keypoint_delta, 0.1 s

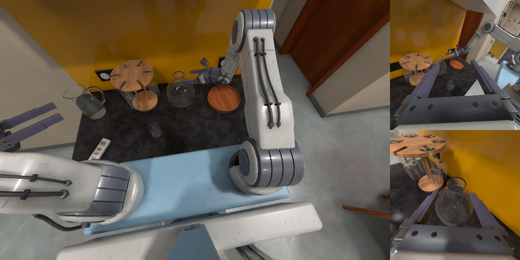R -41 598 644, -75 47 46, 54 4 84, 80. L -373 317 213, 68 16 71, 72 -32 -62, 80. Camera 1611, 0 89 45, 100 0 0

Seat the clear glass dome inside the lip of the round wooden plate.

R462484515514523512524515505 L500500500
